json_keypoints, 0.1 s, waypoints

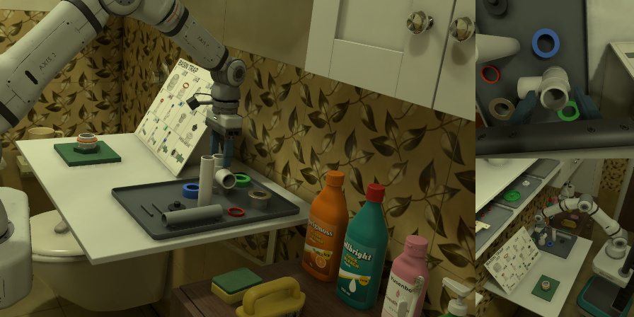R 632 236 94, -1 -1 -100, -13 99 -1, 59. Base. Camera 159 -966 525, 38 87 -31, 93 -37 9
{"arm": {"points": [632.5, 236.8, 214.4, 636.7, 196.7, 94.7, 626.5, 275.3, 94.2]}, "base": [0.0, 0.0, 0.000]}

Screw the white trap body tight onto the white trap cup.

{"arm": {"points": [632.4, 236.7, 214.2, 634.8, 211.4, 94.4, 628.4, 260.4, 94.1]}, "base": [-0.6, 0.0, 0.000]}
